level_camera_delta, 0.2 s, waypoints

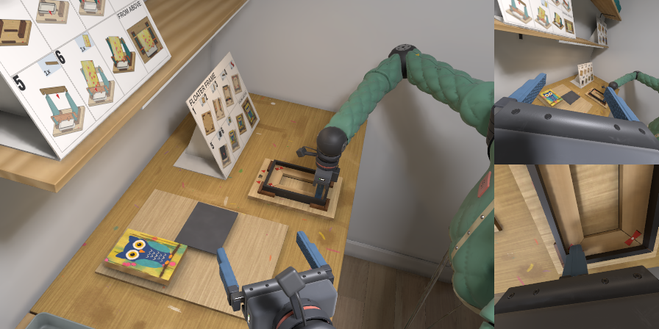R 322 966 1157, 0 100 0, 28 0 96, 0. L 72 501 470, -30 7 95, 95 -6 31, 110. Base. Camera 1008, 6 60 80, 100 -10 0

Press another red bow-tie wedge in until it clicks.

R498496500500500500500 L499500501500500500500 B500500500
